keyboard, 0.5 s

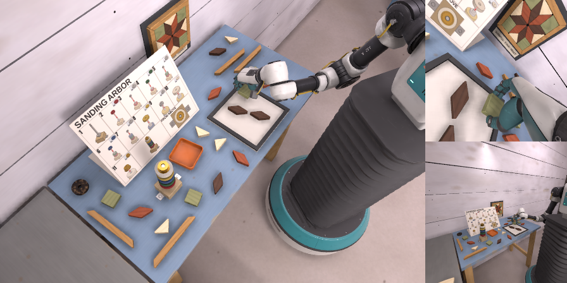R 161 994 778, 8 99 11, -79 0 61, 46, tips 14 17 124, 24 78 125, 6 78 125, -10 41 59, -22 41 53. Base. Camera 1051, 2 88 48, 100 -3 0

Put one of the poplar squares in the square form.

> d1 f15 x15
